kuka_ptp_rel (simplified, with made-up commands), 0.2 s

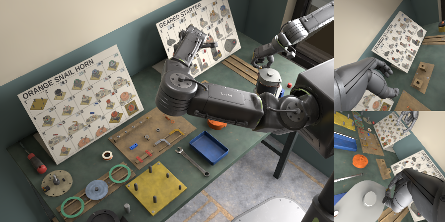R joints 108 41 -119 125 64 -41 48, 438 -51 183, -1 -4 -100, 64 76 -3, 0, tips 15 30 89, 15 49 92, 5 37 55, -8 34 50, -17 33 46. L joints 124 61 -124 113 79 -51 42, 533 238 271, 0 0 -100, -97 26 0, 37, tips 13 -14 105, 20 -64 105, 6 -64 106, -8 -34 55, -18 -32 50. Torso joints 766. Base. Camera -352 811 1164, 59 -32 -74, -49 -87 -1

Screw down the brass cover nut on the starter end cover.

R: PTP_REL {A1 -2.59, A2 -2.44, A3 3.10, A4 2.40, A5 -6.66, A6 -12.91, A7 19.06}
R: GRIP(0.3)
R: SET_middle({middle_x 1.0, middle_y 0.0, middle_z -0.6})
R: SET_ring({ring_x 0.1, ring_y -0.1, ring_z -1.7})
R: SET_little({little_x 0.1, little_y 0.0, little_z -1.1})
L: PTP_REL {A1 -0.05, A2 -0.08, A3 0.00, A4 -0.10, A5 0.03, A6 0.04, A7 -0.03}
L: GRIP(36.5)
